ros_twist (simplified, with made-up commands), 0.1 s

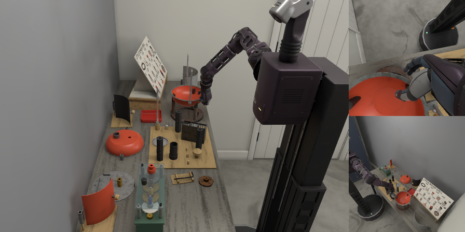R 226 -595 160, 34 -65 -68, -47 50 -72, 46, tips 12 10 104, 20 69 105, 6 69 105, -9 34 57, -18 33 49. Base. Camera 493 937 983, -6 -85 -52, -100 6 3

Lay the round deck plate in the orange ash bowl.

twist: {linear: {x: 0.005, y: 0.062, z: 0.111}, angular: {x: 0.13, y: 0.05, z: -0.33}}
gripper: {position: 0.046}
thumb: {thumb_x: 0.000, thumb_y: 0.000, thumb_z: 0.000}
index: {index_x: 0.000, index_y: 0.000, index_z: 0.000}
middle: {middle_x: 0.000, middle_y: 0.000, middle_z: 0.000}
ring: {ring_x: 0.000, ring_y: 0.000, ring_z: 0.000}
little: {little_x: 0.000, little_y: 0.000, little_z: 0.000}
cmd_vel: {linear: {x: 0.000, y: 0.000}, angular: {z: 0.00}}
